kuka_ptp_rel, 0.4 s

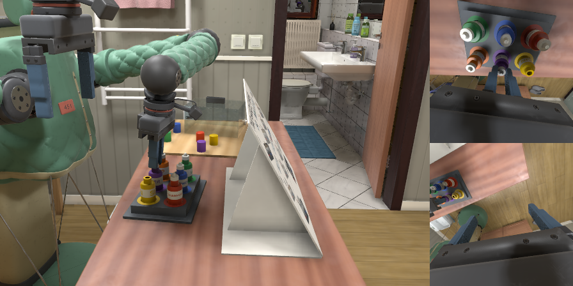R joints 10 114 6 99 116 -102 11, 558 -685 316, 0 0 -100, 0 -100 0, 110. L joints 105 -9 -92 83 111 -88 89, 583 -387 99, -11 1 -99, -5 -100 -1, 16. Torso joints 467. Camera 882 -1206 453, -18 93 -34, 98 19 1

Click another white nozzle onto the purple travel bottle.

R: PTP_REL {A1 0.12, A2 -0.05, A3 -0.08, A4 0.11, A5 -0.05, A6 0.00, A7 0.07}
L: PTP_REL {A1 0.00, A2 0.13, A3 0.01, A4 0.20, A5 -0.09, A6 0.14, A7 0.06}
L: GRIP(29.4)
